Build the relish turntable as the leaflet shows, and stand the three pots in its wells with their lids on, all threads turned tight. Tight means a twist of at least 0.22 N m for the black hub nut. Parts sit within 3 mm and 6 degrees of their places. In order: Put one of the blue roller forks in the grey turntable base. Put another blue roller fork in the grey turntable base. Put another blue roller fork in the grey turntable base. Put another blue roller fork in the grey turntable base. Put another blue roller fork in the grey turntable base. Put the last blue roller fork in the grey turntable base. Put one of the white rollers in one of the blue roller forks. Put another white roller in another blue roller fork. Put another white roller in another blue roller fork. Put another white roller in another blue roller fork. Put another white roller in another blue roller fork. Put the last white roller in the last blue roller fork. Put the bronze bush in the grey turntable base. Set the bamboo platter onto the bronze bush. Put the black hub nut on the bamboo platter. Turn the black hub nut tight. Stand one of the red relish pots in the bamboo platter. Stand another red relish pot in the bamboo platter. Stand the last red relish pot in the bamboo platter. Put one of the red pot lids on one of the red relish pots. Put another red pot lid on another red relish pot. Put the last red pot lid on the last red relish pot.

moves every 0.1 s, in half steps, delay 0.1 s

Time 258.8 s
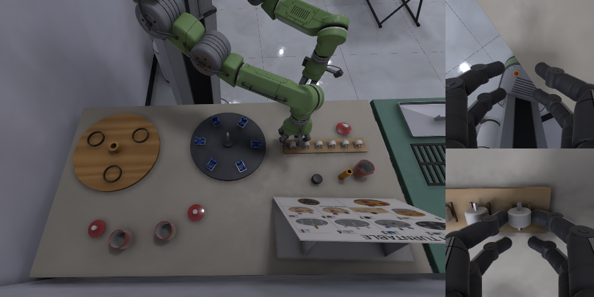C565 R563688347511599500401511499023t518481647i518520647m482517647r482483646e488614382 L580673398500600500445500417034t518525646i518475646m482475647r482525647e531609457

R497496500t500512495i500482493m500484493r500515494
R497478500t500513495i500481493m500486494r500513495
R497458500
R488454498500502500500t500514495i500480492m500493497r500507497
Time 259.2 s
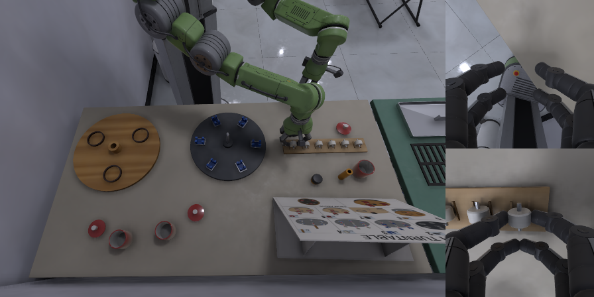C565 R563684347511599500401511499020t518482646i518518646m482506642r482493642e488613382 L580673398500600500445500417034t518525646i518475646m482475647r482525647e531609457

R472460492502506501500
R445472485503512503500
R424478475502518504500
R401486466502522504500
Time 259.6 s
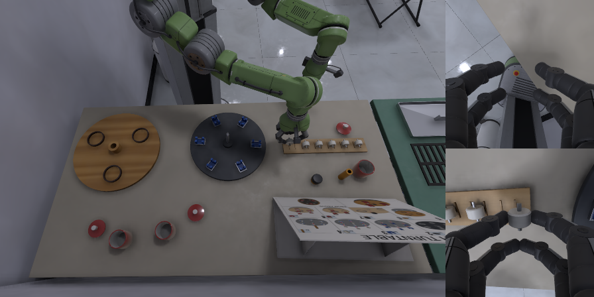C565 R553677344510600500401510507020t518482646i518518646m482505642r482494642e481614383 L580673398500600500445500417034t518525646i518475646m482475647r482525647e531609457

R386490459500526506500i500481493m500494498r500506498
R377494457502528507500
R376498455502530507500e440500512 Le501502498
R374500457502530507500t500512496i500482494m500495498r500505498
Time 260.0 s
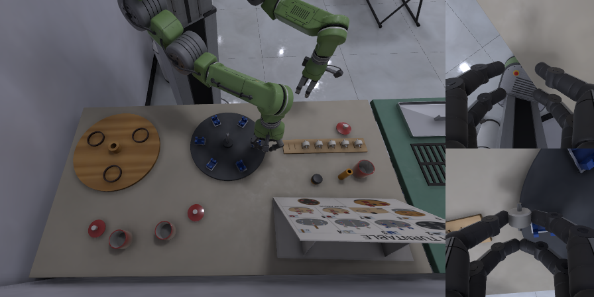C565 R529676335507600500404506526020t518482646i518519646m482506642r482493642e467616386 L580673398500600500445500417034t518525646i518475646m482475647r482525647e531609457

R375502462502530507500i500483494
R374506467502528507500t500511496i500484494m500496498r500504498
R374506472499528507500i500485495m500497499r500503499
R385506481499526507500t500510496i500486495m500498499r500502499
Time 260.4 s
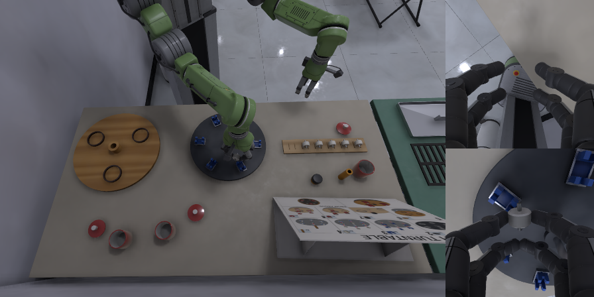C565 R504677328503600500411503545021t518482646i518519646m482506642r482493643e456617391 L580673398500600500445500417034t518525646i518475646m482475647r482525647e531609457

R402506488500522506500t500509497m500499500r500501500
R431506495500516506500i500487496
R457504498
R480502502499504502500t500509497m500499500r500501500
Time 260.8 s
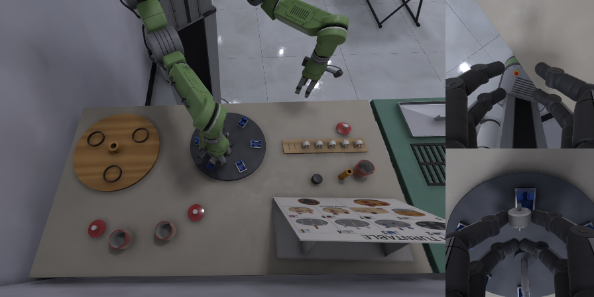C565 R488678326500600500417500555021t518482647i518519646m482506643r482492643e452617394 L580673398500600500445500417034t518525646i518475646m482475647r482525647e531609457

R493500502t500508497i500488496
Rm500500499r500500499
Ri500489497m500501500r500499500
Rt500507498
Rt500508497i500488496m500499500r500501500
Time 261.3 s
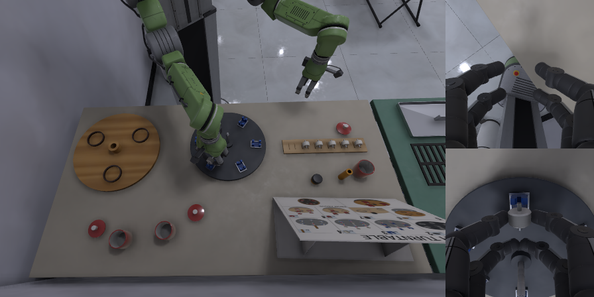C565 R488678326500600500417500556021t518482646i518519647m482507643r482492643e452617395 L580673398500600500445500417034t518525646i518475646m482475647r482525647e531609457

Ri500487495r500502499
R500500503
Ri500488496r500501500
hold
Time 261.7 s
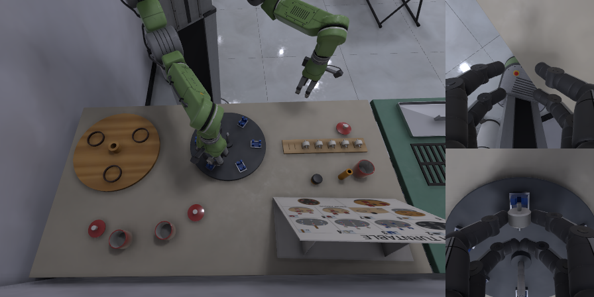C565 R488678327500600500417500556021t518482647i518519646m482507643r482492643e452617395 L580673398500600500445500417034t518525646i518475646m482475647r482525647e531609457

hold
R499508502500502500500e501514498 Le501512498
R500518503
R500528503
R500530500
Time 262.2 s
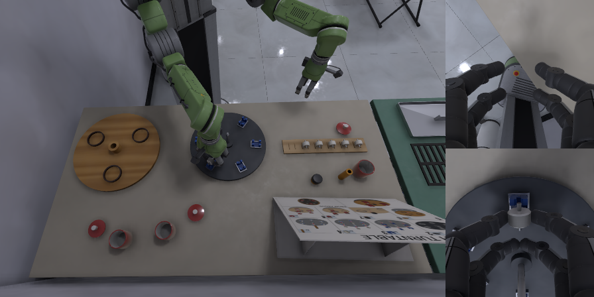C565 R488681327500600500418500557021t518482647i518519646m482507643r482492643e452620395 L580673398500600500445500417034t518525646i518475646m482475647r482525647e531611457

R499528502
R499516502
hold
hold
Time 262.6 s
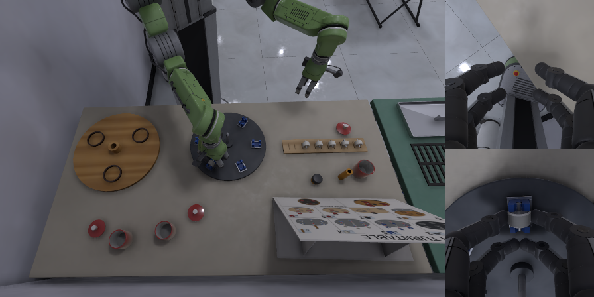C565 R488685327500600500418500557021t518482647i518519646m482507643r482492643e452621395 L580673398500600500445500417034t518525646i518475646m482475647r482525647e531611457

hold
Rt500504499i500494499m500500499r500500499
Rt500501500i500499500m500499500r500501500
Rt500499500i500501500m500501500r500499500
Rt500498500i500501500m500502501r500498501
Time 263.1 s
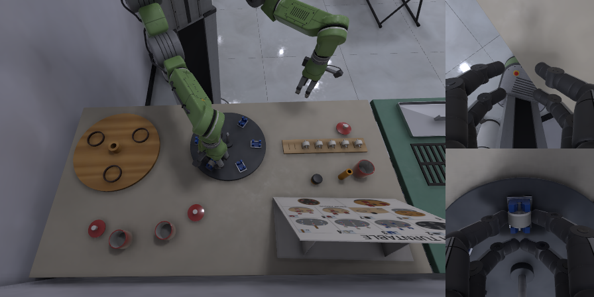C565 R488685327500600500418500557023t518481647i518520647m482507643r482492643e452621395 L580673398500600500445500417034t518525646i518475646m482475647r482525647e531611457

Rt500498499i500502499m500503500r500497500
R499496502t500501500i500499500m500501500r500499500
R499478502t500496500i500505500m500507501r500493501
R497458500t500490500i500510500m500517502r500484502
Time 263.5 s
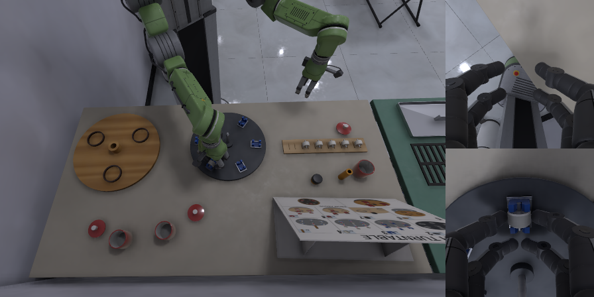C565 R488685327500600500418500557025t518480647i518521647m482509643r482490643e452621395 L580673398500600500445500417034t518525646i518475646m482475647r482525647e531611457

R494452492m500518503r500483503
R487458481t500495500i500505500m500514502r500487502
R477466459r500493501
R468472439m500504500r500496500
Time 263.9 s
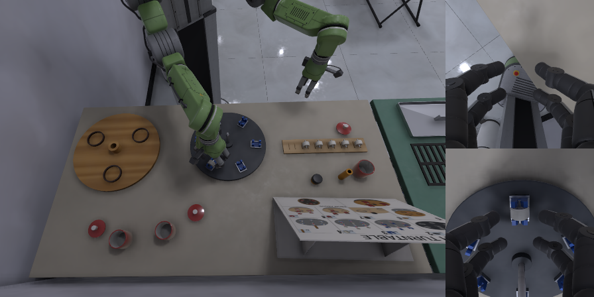C565 R486676324500600500418501557044t518470647i518530647m482527646r482473646e453618392 L580673398500600500445500417034t518525646i518475646m482475647r482525647e531611457

R456482419m500502500
R450486408
R443492403
R445496404
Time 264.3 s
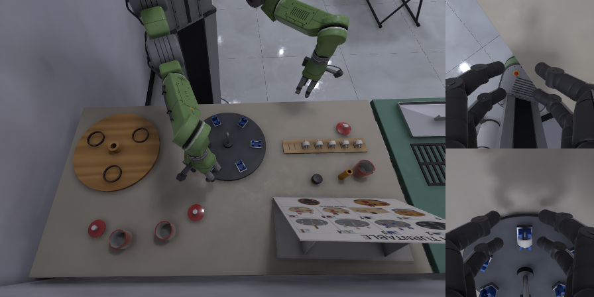C565 R477672307501600500418500557043t518470647i518530647m482529646r482470646e455615378 L580673398500600500445500417034t518525646i518475646m482475647r482525647e531611457

R452500415
R460500430
R472502450
R483502470
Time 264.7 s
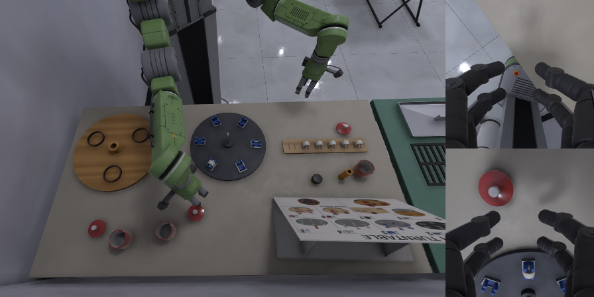C565 R468673289500600501418500557043t518470647i518530647m482529646r482470646e454611364 L580673397500600500445500417034t518525646i518475646m482475647r482525647e531611457

R492500488
hold
R500498503
hold
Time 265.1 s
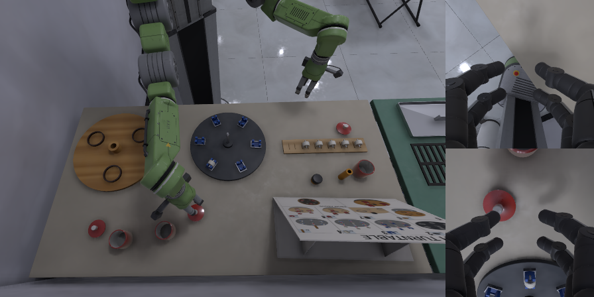C565 R466673287500600500418500557043t518470647i518530647m482529646r482470646e454611363 L580673397500600500445500417034t518525646i518475646m482475647r482525647e531611457

hold
hold
hold
hold
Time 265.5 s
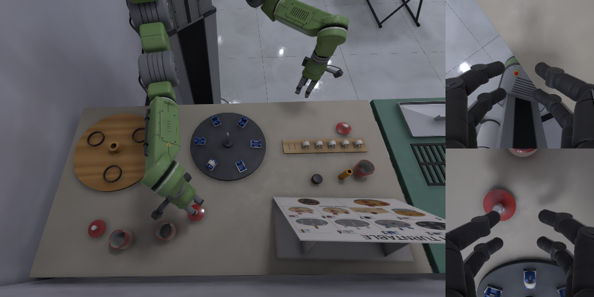C565 R466673287500600500418500557043t518470647i518530647m482529646r482470646e454611363 L580673397500600500445500417034t518525646i518475646m482475647r482525647e531611457

B500502495
B501507485
B503514471
B505520458
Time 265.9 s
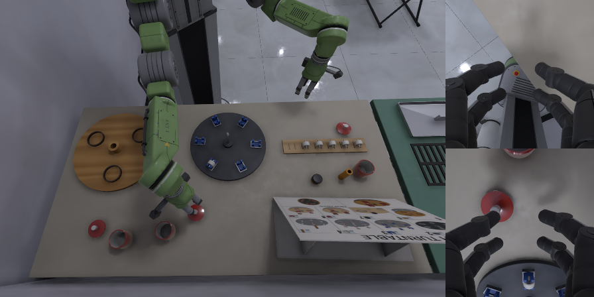C565 R463673288500600500419500559043t518470647i518530647m482529646r482470646e453611365 L579673395500600500442500418034t518525646i518475646m482475647r482525647e533611456

B506525447
B507529438
B508533430
B509536424
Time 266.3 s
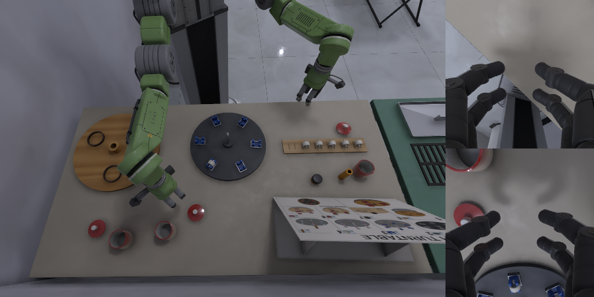C565 R448673296500600500429500571043t518470647i518530647m482529646r482470646e450611375 L580673384500600500430500428034t518525646i518475646m482475647r482525647e545611451

B510537420
B510537419
B510536421
B509535425
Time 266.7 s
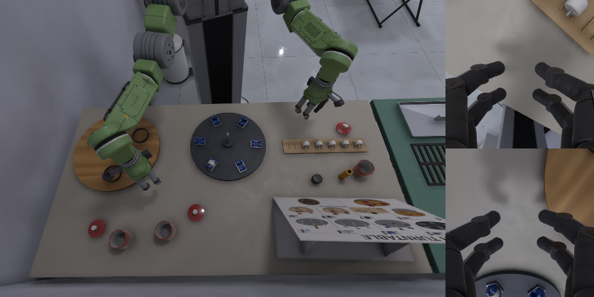C565 R428673312500600500447500585043t518470647i518530647m482529646r482470646e448611388 L577673367500600500416500446034t518525646i518475646m482475647r482525647e558611440

B509533430
B507529438
B506524448
B504519460
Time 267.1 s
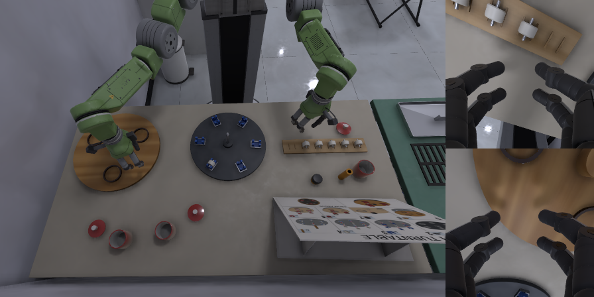C565 R415673328500600500465500594043t518470647i518530647m482529646r482470646e449611399 L572673354500600500407500463034t518525646i518475646m482475647r482525647e566611430

B503513472
B501507485
hold
hold
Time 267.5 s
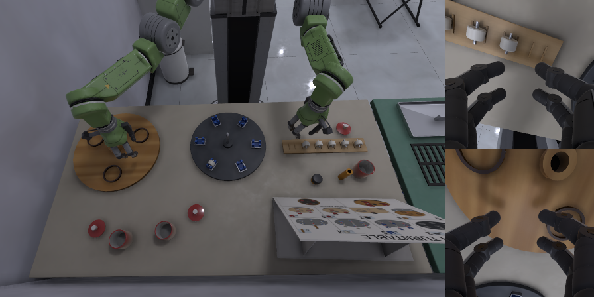C565 R411673335500600500472500596043t518470647i518530647m482529646r482470646e449611402 L569673349500600500405500470034t518525646i518475646m482475647r482525647e568611427

hold
hold
hold
hold
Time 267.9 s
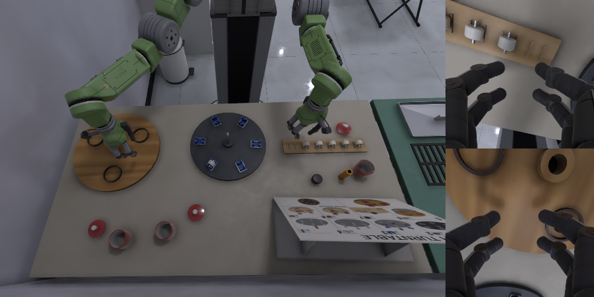C565 R410673335500600500471500596043t518470647i518530647m482529646r482470646e449611402 L568673350500600500405500470034t518525646i518475646m482475647r482525647e568611427

hold
hold
L506498502500494500500
L512496500500484500500
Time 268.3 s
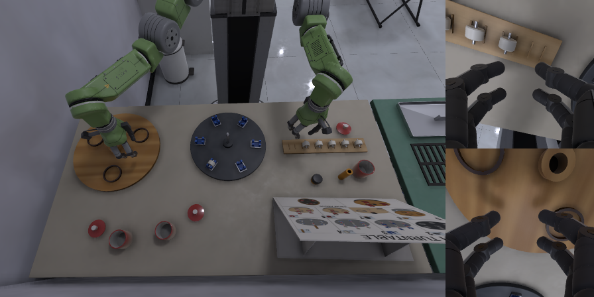C565 R411673335500600500471500596043t518470647i518530647m482529646r482470646e449611402 L569673350500600500405500470034t518525646i518475646m482475647r482525647e568611427

L522496496500470502500
L532496495500456502500
L542494495500442502500
L548494493500432502500
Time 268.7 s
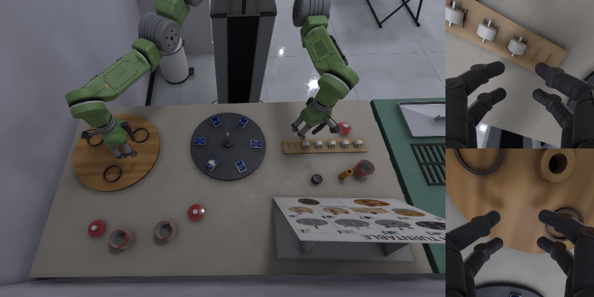C565 R411673335500600500471500596043t518470647i518530647m482529646r482470646e449611402 L574673349499600500415499447034t518525646i518475646m482475647r482525647e569612426

L552494491502428502500
L552494491502428502500
L552494491502428502500
L552494493502428502500
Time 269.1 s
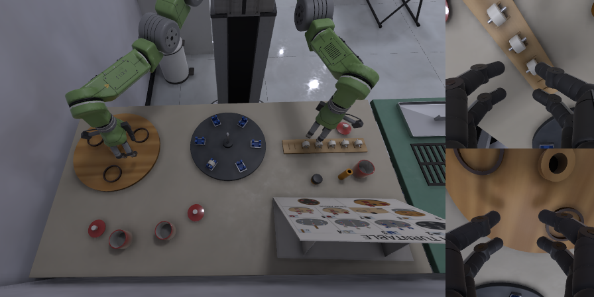C565 R411673335500600500471500596043t518470647i518530647m482529646r482470646e449611402 L584672347497600500452498412034t518525646i518475646m482475647r482525647e572613422

L552496493502428502500
L552496491504428502500
L550498491504428502500
L550498491504428502500
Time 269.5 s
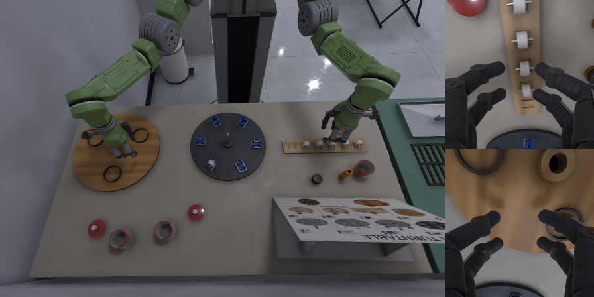C565 R411673335500600500471500596043t518470647i518530647m482529646r482470646e449611402 L595671344495600500502500400034t518525646i518475646m482475647r482525647e575614417

L550500493504428502500
L552502493504428500500
L552504493504428500500
L552506491504428502500
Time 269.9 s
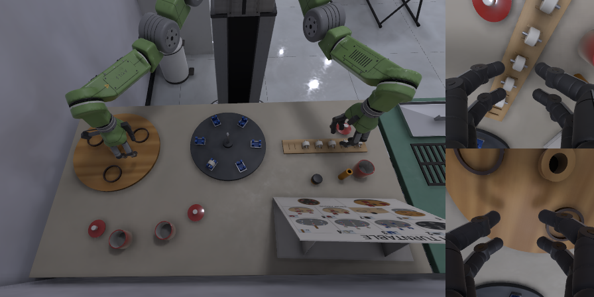C565 R411673335500600500471500596043t518470647i518530647m482529646r482470646e449611402 L605671342493600500552504414034t518525646i518475646m482475647r482525647e579615413

L552508491506428502500
L552510491506430502500
L550512493506428502500
L550514493506430502500
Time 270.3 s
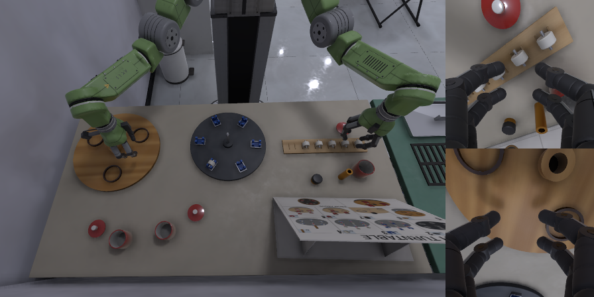C565 R411673335500600500471500596043t518470647i518530647m482529646r482470646e449611402 L616673340491600500587508451034t518525646i518475646m482475647r482525647e585615407

L544514493506436500500
L538512495504448500500
L526512497502462500500
L516510498502476500500
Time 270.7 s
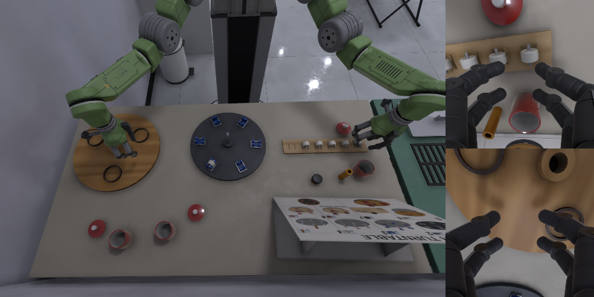C565 R411673335500600500471500596043t518470647i518530647m482529646r482470646e449611402 L625677339490599500599510492034t518525646i518475646m482475647r482525647e590616404

L506506500
hold
hold
hold
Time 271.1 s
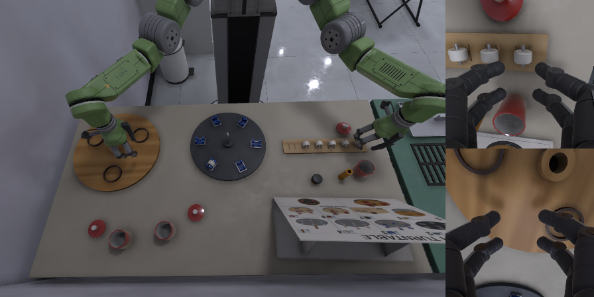C565 R411673335500600500471500596043t518470647i518530647m482529646r482470646e449611402 L626678338490599500599510499034t518525646i518475646m482475647r482525647e591616403

hold
hold
L498498502
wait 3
L502516504500496500500
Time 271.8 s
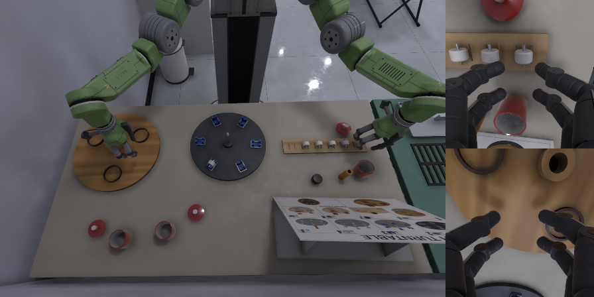C565 R411673335500600500471500596043t518470647i518530647m482529646r482470646e449611402 L626678338490599500599510499034t518525646i518475646m482475647r482525647e590616403

L502532508498492500500
L502536506
L502532504
L502524502500500500500
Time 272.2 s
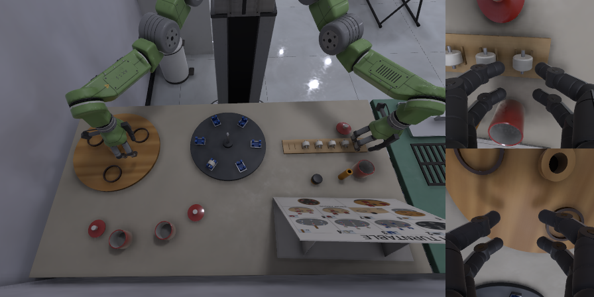C565 R411673335500600500471500596043t518470647i518530647m482529646r482470646e449611402 L626684339490599499599510502034t518525646i518475646m482475647r482525647e590618404

L500520502t500498500i500502500m500503500r500497500
L498512502t500496500i500508500m500505500r500495500
Lt500496500i500506500m500505500r500495500
Lt500496500m500505500r500495500
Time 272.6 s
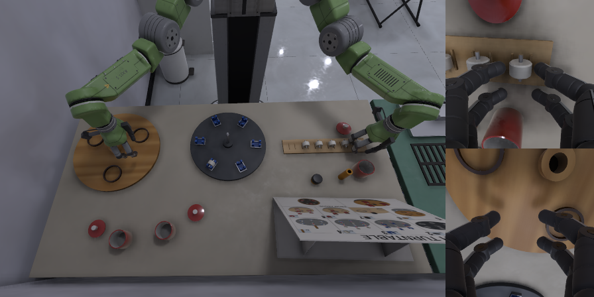C565 R411673335500600500471500596043t518470647i518530647m482529646r482470646e449611402 L626688339489599500599511502027t518522646i518479646m482478647r482522647e590619404

L500498502t500496500i500504500m500505500r500495500
Lt500499499i500503499m500503499r500497499
Lt500494498i500510497m500509497r500491497
L500496502t500489495i500518493m500515493r500485493
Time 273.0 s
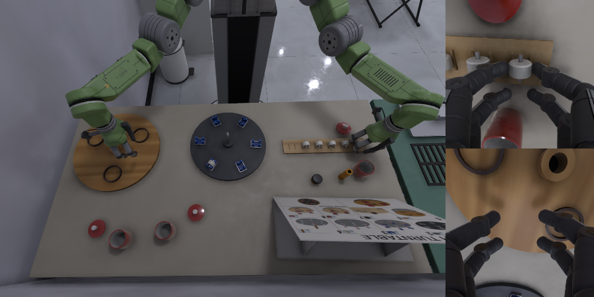C565 R411673335500600500471500596043t518470647i518530647m482529646r482470646e449611402 L626688339490599500599511502023t518520646i518481646m482484646r482517646e590619404

L500478502t500487495i500519492m500516493r500484493
Re500502498 L498458502t500486495i500519492m500512495r500488495e498484500
Re500504498 L488454504500502500500m500507497r500493497e492484504
L474460507500504500500
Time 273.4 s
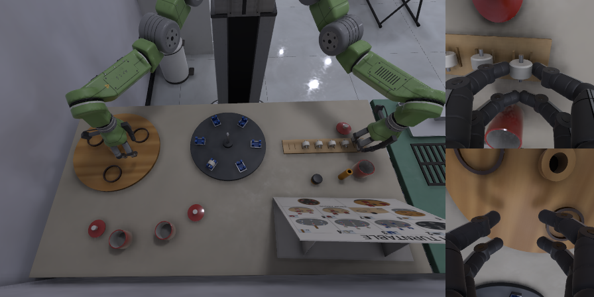C565 R411673335500600500471500596043t518470647i518530647m482529646r482470646e449612402 L626682339490599499599510502020t518519646i518482646m482494642r482506642e590617404

L450470515500508498500
L426476519498512498500
L400484524498516498500
L383486528498518498500
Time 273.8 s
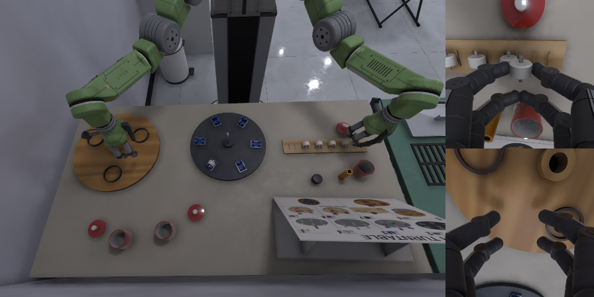C565 R411673335500600500471500596043t518470647i518530647m482529646r482470646e449612402 L614676342491600499599509495020t518519646i518482646m482494642r482506642e581619412

L377490530500518498500
L377494532500518498500
L377498530500520498500
L377500530500520498500
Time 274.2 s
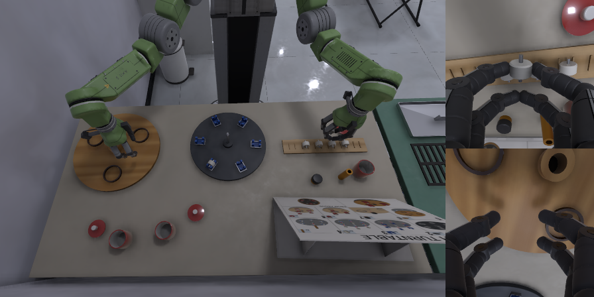C565 R411673335500600500471500596043t518470647i518530647m482529646r482470646e449612402 L589675348494600499598506482020t518519646i518482646m482494642r482506642e572621423

L377502530500520500500
L377502530498518500500
L377504530498518500500
L377506530500520500500
